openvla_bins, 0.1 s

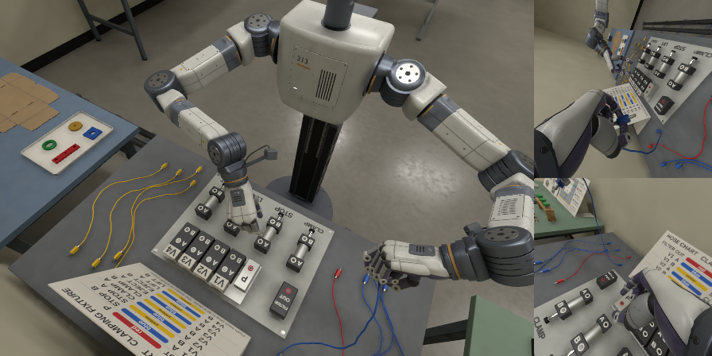R -20 121 744, 31 54 78, 0 82 -57, 20, tips 15 22 124, 15 71 126, 6 44 74, -10 40 66, -21 39 60. L 223 211 562, -38 78 49, 80 54 -25, 1, tips 19 -37 105, 18 -60 107, 6 -46 63, -11 -43 56, -22 -42 51. Base. Camera 897, 3 -57 -82

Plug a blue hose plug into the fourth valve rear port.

128 128 128 128 128 128 53 128 128 128 128 128 128 128 128 128 128 128 128 128 128 128 115 123 117 120 124 133 0 128 128 128 128 128 128 128 128 128 128 128 128 128 128 128 128 128 128
